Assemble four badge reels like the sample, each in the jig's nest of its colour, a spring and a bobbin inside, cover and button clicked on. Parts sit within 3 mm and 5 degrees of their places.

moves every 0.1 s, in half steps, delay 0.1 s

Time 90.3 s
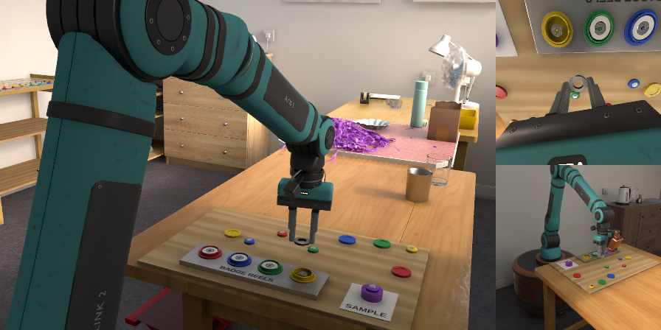C518 R532617482500600501402500521032

R492498387
R494498415
R495498440
R496498464
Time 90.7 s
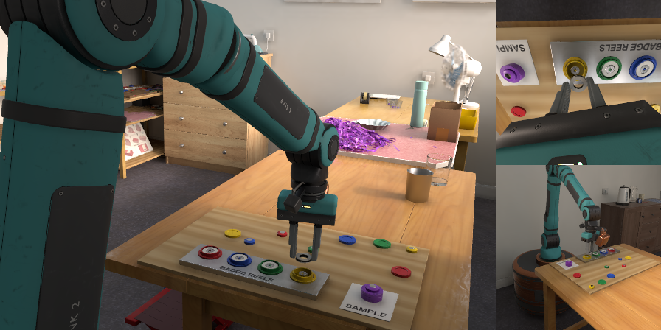C518 R531617467500600500402500521032

hold
hold
hold
hold
R498508498
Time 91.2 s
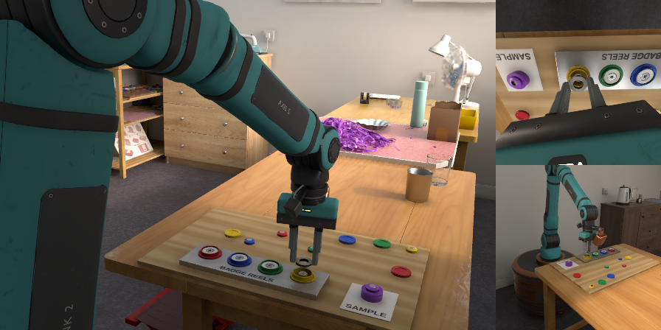C518 R531617465500600500402500521032

R497520497
R497526497
R497526497
R498518498
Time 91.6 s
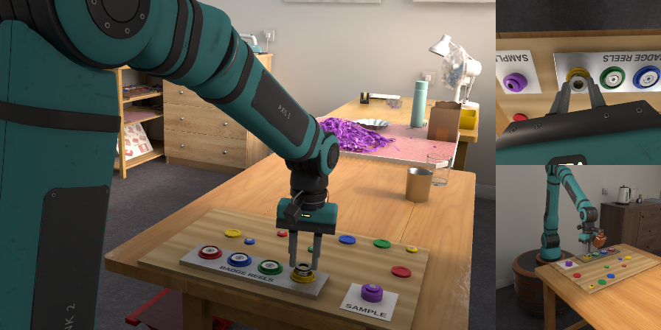C518 R531621465500600500402500521032

R498514498
hold
hold
hold
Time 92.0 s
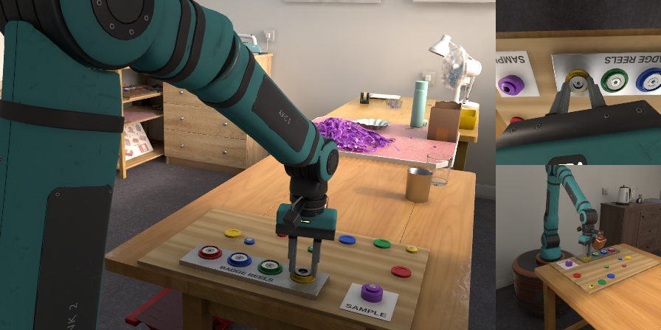C518 R531623465500600500402500521032

hold
R500498498500500500510
hold
hold
hold
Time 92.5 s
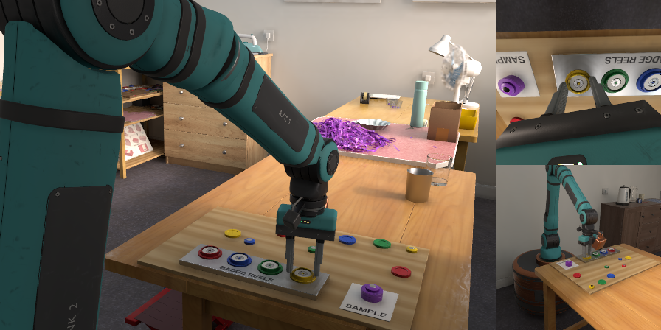C518 R531623465500600500402500521042

R498494500
R498484500
R502472500
R517468502
R539470508
